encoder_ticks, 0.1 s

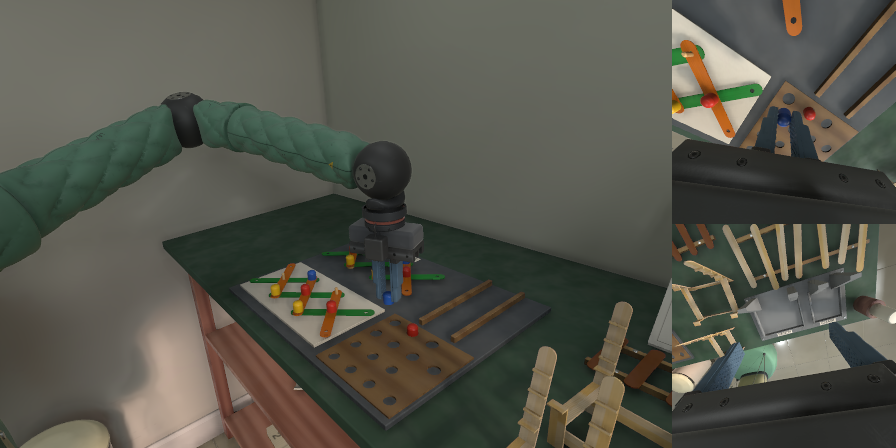R joints -19 123 23 105 120 -83 25, 679 -510 255, 0 0 -100, 0 -100 0, 110. L joints 107 33 -104 111 -79 80 -80, 694 36 74, 0 0 -100, 42 -91 1, 17. Torso joints 463. Base. Camera 309 -445 422, 49 80 -34, 83 -55 -9
1831,3449,2309,3237,3415,1108,2331,110,3266,2425,861,3314,1150,2958,1142,17,463,0,0,2048

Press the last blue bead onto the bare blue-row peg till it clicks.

1830,3449,2309,3237,3415,1108,2330,110,3273,2483,852,3345,1146,2965,1116,0,464,0,0,2048
